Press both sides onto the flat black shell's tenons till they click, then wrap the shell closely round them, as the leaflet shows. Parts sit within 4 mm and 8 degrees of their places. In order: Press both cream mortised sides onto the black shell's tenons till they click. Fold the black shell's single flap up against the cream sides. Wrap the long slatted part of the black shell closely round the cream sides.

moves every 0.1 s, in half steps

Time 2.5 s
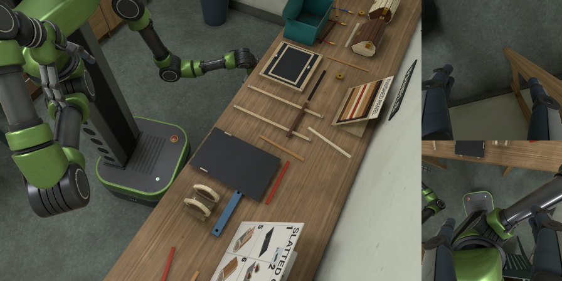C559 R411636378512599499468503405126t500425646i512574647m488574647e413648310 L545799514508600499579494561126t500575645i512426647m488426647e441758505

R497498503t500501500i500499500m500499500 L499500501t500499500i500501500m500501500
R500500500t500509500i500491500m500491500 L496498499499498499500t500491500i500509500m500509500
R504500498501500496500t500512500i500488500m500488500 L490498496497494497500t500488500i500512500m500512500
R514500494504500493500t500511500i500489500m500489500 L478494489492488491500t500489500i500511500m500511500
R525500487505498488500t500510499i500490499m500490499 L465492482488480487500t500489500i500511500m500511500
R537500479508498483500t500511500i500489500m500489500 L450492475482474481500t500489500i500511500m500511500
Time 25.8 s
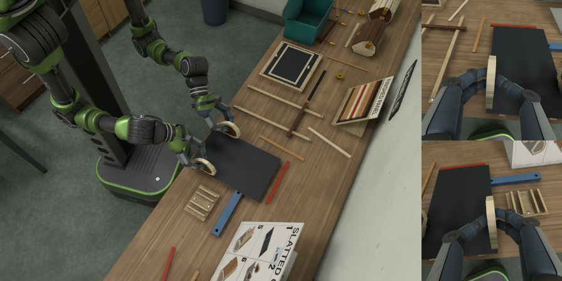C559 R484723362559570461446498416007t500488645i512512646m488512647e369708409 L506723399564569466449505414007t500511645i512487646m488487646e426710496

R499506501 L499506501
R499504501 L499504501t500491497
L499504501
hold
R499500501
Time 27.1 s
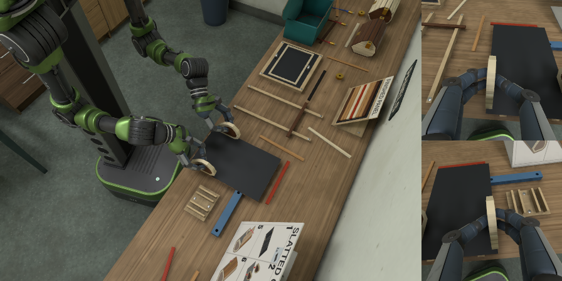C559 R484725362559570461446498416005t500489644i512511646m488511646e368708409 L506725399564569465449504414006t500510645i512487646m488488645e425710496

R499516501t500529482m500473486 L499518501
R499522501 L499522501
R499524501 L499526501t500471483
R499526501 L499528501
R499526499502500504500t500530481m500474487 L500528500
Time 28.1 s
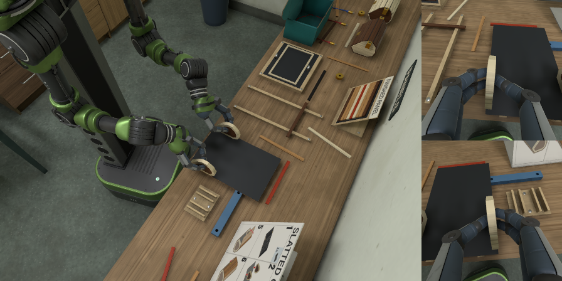C559 R484725363559570460446498416005t500489644i512511646m488511646e368708409 L506725399565568465449504414005t500510644i512487646m488488645e425710496

hold
R497500500
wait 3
L499498501t500484492i500513495m500513495
L497496503t500499500i500501500m500501500
L493496505t500501500i500499500m500499500
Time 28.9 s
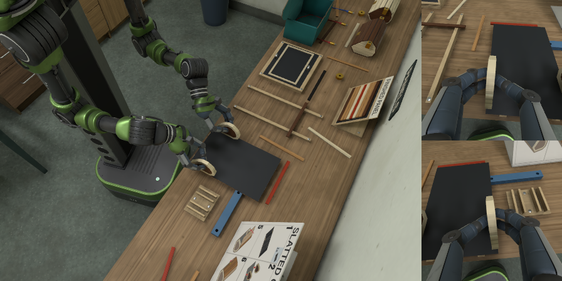C559 R484725363559571461446498416005t500489644i512511646m488511646e368708409 L506725399564569466449505414007t500511644i512487646m488487646e425710496

L486498509t500502500i500497500m500497500
L473502516t500503499i500496499m500496499
L459506525501500499500t500509500i500492500m500492500
L442512529505500494500t500520500i500484501m500484501
L432518531509500487500t500524501i500479501m500479501
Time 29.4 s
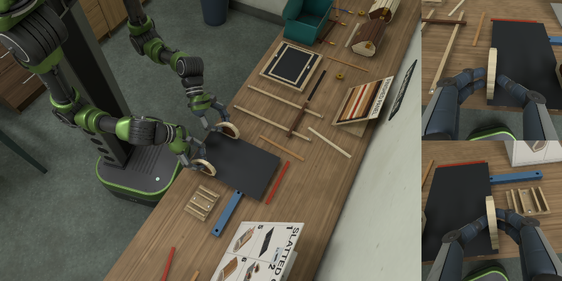C559 R484725362559571461446498416005t500489644i512511646m488512646e368708409 L501726402564569466449505414026t500521645i512478646m488479646e422710500

L424524526517502481500
L425530521523502475500i500490500
L438538512521502476500
L458544508516502482500t500501500
L479540503509502490500
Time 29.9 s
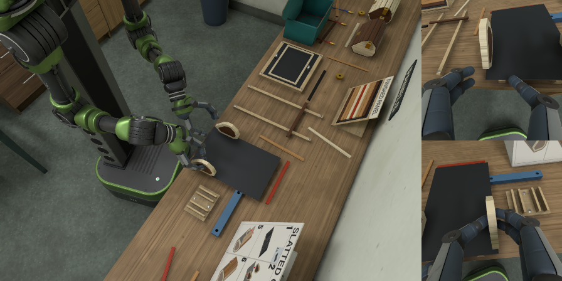C559 R484725362559571461446498416005t500489644i512511646m488512646e368708409 L488732405573563473450523416060t500539645i512462647m488462646e416711509

L492532500
L500522497
L504512496
L507506495
L510500495
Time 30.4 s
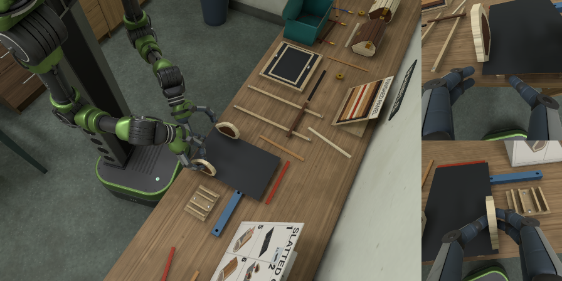C559 R484725362559571461446498416005t500489644i512511646m488512646e368708409 L488736405574562474450525417060t500539645i512462647m488462646e416710509

L508494497
L507490495
L508484494
L511482494
L516478491
